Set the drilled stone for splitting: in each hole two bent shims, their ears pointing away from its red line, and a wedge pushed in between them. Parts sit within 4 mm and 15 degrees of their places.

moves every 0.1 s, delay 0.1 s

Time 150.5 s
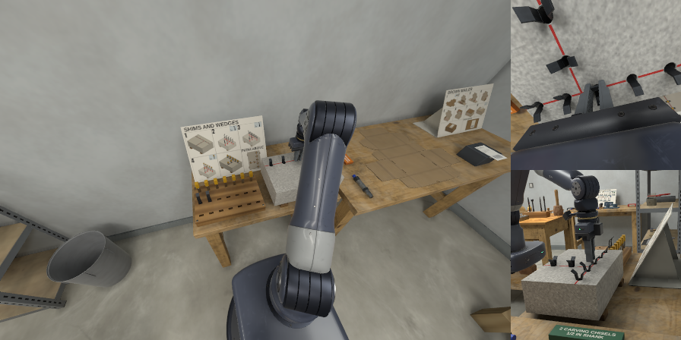C548 R560651408499600499403499475013e546552335

hold
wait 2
R500499499500500500512
hold
hold
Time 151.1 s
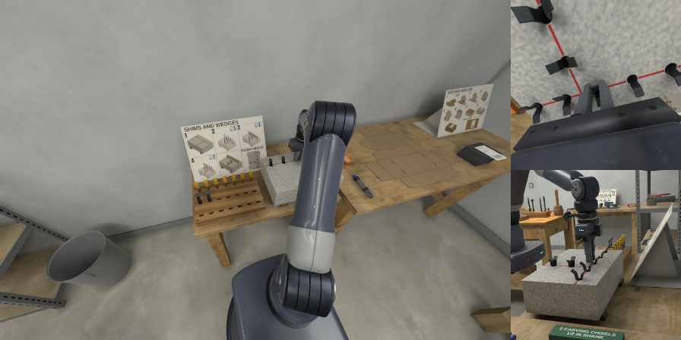C548 R560651408499600499403499475019e547552335

hold
R500497499
R500484499501500500500
R497472498502498499500
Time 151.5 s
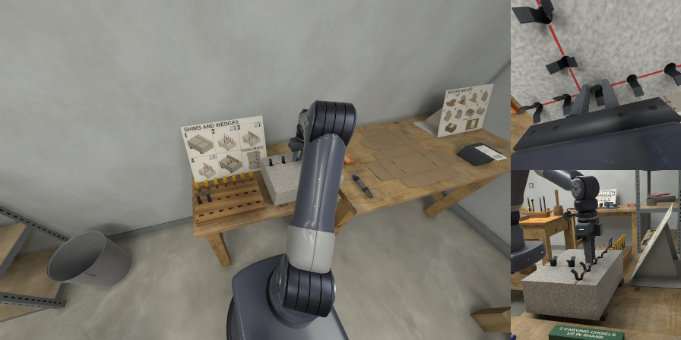C548 R560650408499600498403499475025e546552335

R478477490501489499500
R458491482500477500500
R448498479500466500500
R446499478500458500500
